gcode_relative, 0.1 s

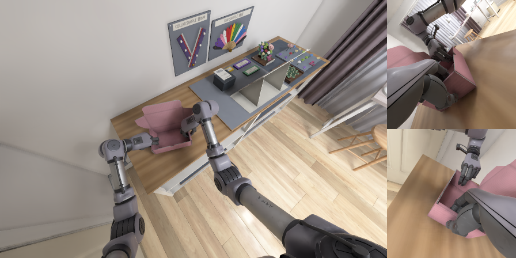R 553 -103 815, -3 1 -100, 10 99 1, 3, tips 14 38 123, 21 56 123, 5 57 123, -12 43 56, -28 40 51. L 562 105 811, 26 -29 -92, -2 95 -31, 17, tips 15 -34 123, 22 -65 124, 5 -66 125, -12 -42 58, -28 -39 53. Base. Camera 223 -21 1490, 46 -15 -87, -32 -95 0

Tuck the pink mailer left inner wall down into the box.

T1 G91 G1 X0.0 Y0.0 Z0.0 A0.0 B0.0 C0.0 S0.2
T2 G91 G1 X-0.1 Y0.0 Z-1.2 A1.8 B2.3 C-0.5 S1.5
